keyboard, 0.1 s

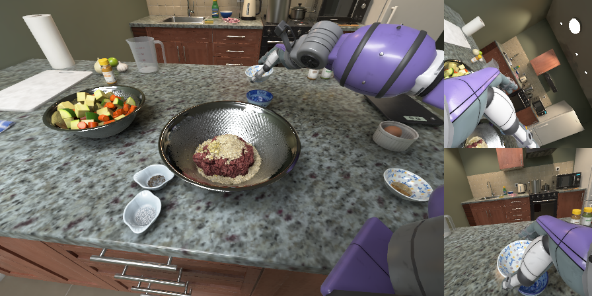R 115 216 604, -59 72 37, 36 -18 92, 83, tips 16 2 125, 21 106 124, 3 94 126, -14 121 117. L -237 -57 145, 84 -9 53, 52 -9 -85, 96, tips 15 12 123, 21 -106 124, 4 -106 125, -13 -107 122. Camera 361, 0 67 74, 100 0 0

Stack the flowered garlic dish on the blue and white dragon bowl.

R> d4 f5 w9 e1 j2 x14
